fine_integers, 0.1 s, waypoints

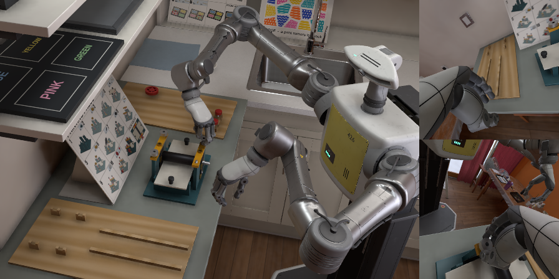R 496 -276 142, -1 -2 -100, -24 97 -1, 19, tips 16 33 134, 25 69 135, 6 66 134, -11 45 62. L 527 58 183, 0 -1 -100, -100 3 0, 30, tips 15 -28 134, 25 -74 135, 7 -73 135, -11 -74 131. Base. Camera 1001 1096 1235, -29 -75 -60, -95 32 6
49591,-27595,14245,3793,-31085,241,1853,1566,3270,13372,2533,6862,13493,619,6624,13366,-1063,4486,6219,52678,5766,18275,21891,-22447,71,2955,1481,-2771,13411,2540,-7366,13546,702,-7326,13509,-1116,-7404,13129,0,0,0

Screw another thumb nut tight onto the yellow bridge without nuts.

49267,-27665,14203,-3621,-31152,37,366,1665,5117,12826,2417,5968,13202,624,6163,13215,-1061,4505,6119,52637,5845,18298,21905,-22455,76,2991,1466,-2782,13410,2474,-7442,13546,699,-7261,13516,-1112,-7396,13122,-21,4,-6
